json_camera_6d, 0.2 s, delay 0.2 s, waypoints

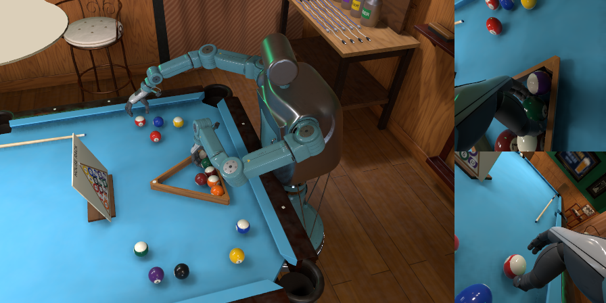R -448 -197 1992, -1 73 69, -96 18 -20, 63, tips 15 8 125, 21 86 126, 4 86 126. L -93 52 1800, 44 78 43, 79 -12 -60, 51, tips 16 -13 124, 21 -80 125, 4 -79 125. Base. Camera 2063, 1 -73 -68
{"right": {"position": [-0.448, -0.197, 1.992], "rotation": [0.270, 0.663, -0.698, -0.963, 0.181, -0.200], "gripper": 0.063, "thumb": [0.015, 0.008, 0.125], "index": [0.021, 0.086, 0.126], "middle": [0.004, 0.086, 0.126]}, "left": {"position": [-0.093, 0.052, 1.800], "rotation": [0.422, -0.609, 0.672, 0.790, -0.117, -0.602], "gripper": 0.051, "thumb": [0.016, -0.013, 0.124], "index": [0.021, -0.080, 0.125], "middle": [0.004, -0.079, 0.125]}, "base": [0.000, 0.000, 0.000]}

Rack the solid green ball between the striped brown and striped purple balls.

{"right": {"position": [-0.448, -0.197, 1.991], "rotation": [0.276, 0.662, -0.697, -0.961, 0.189, -0.201], "gripper": 0.064, "thumb": [0.015, 0.008, 0.125], "index": [0.022, 0.086, 0.126], "middle": [0.004, 0.086, 0.126]}, "left": {"position": [-0.093, 0.054, 1.802], "rotation": [0.422, -0.618, 0.664, 0.790, -0.108, -0.603], "gripper": 0.037, "thumb": [0.016, -0.017, 0.124], "index": [0.021, -0.077, 0.125], "middle": [0.004, -0.078, 0.125]}, "base": [0.000, 0.000, 0.000]}
